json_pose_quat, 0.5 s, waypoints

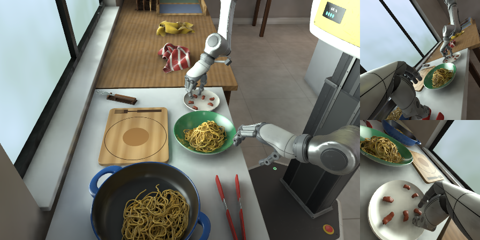R 356 -393 20, 0 -1 -100, 98 21 0, 15, tips 15 29 134, 16 72 135, 7 47 81, -11 43 72. L 416 82 157, 18 -39 -90, -38 82 -43, 69, tips 12 -8 134, 25 -94 135, 6 -94 135, -12 -94 131. Base. Camera 816 467 705, -31 -69 -65, -92 40 2
{"right": {"position": [0.356, -0.393, 0.020], "rotation": [0.003, 0.629, 0.777, -0.002], "gripper": 0.015, "thumb": [0.015, 0.029, 0.134], "index": [0.016, 0.072, 0.135], "middle": [0.007, 0.047, 0.081], "ring": [-0.011, 0.043, 0.072]}, "left": {"position": [0.416, 0.082, 0.157], "rotation": [0.048, -0.210, 0.953, -0.213], "gripper": 0.069, "thumb": [0.012, -0.008, 0.134], "index": [0.025, -0.094, 0.135], "middle": [0.006, -0.094, 0.135], "ring": [-0.012, -0.094, 0.131]}, "base": [0.000, 0.000, 0.000]}

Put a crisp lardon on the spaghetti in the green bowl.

{"right": {"position": [0.356, -0.393, 0.019], "gripper": 0.003, "thumb": [0.016, 0.037, 0.134], "index": [0.017, 0.065, 0.135], "middle": [0.007, 0.047, 0.080], "ring": [-0.011, 0.044, 0.072]}, "left": {"thumb": [0.012, -0.009, 0.134], "middle": [0.007, -0.094, 0.135], "ring": [-0.011, -0.094, 0.131]}}
